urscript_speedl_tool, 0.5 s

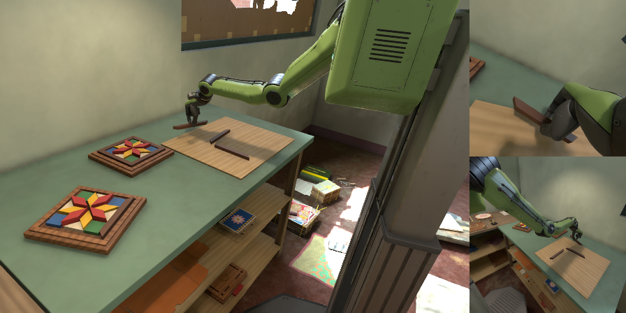R -142 502 1227, -1 100 1, -58 -1 82, 4, tips 15 33 124, 15 61 125, 7 44 65, -10 42 57. Base. Camera 572, 4 47 88, 100 -9 0

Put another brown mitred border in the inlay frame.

speedl(in_tool([-0.097, 0.026, 0.001, 0.00, -0.02, 0.23]), a=5)
rq_move(255)
set_thumb([0.000, 0.000, 0.000])
set_index([0.000, 0.000, 0.000])
set_middle([0.000, 0.002, -0.004])
set_ring([0.001, 0.002, -0.002])
set_base([0.000, 0.000, 0.000])
